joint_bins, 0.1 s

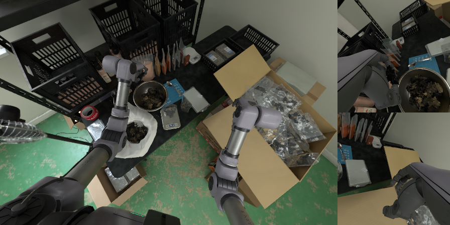R joints 18 0 110 0 -91 0, 541 -271 348, 0 0 -100, 100 0 0, 52, tips 15 13 124, 24 80 125, 5 80 126, -11 40 66, -27 38 59. L joints 31 7 90 17 -86 -15, 622 282 347, 0 0 -100, -95 30 0, 11, tips 15 -28 108, 23 -66 110, 5 -44 69, -11 -41 62, -27 -39 56. Torso joints 624. Base. Camera 215 13 962, 35 9 -93, 24 -97 0

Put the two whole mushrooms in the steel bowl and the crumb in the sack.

128 128 128 128 128 128 138 128 128 128 128 128 128 128 128 128 128 128 128 128 128 128 128 128 128 128 128 128 22 128 128 128 128 128 128 128 128 128 128 128 128 128 128 128 128 131 127 127
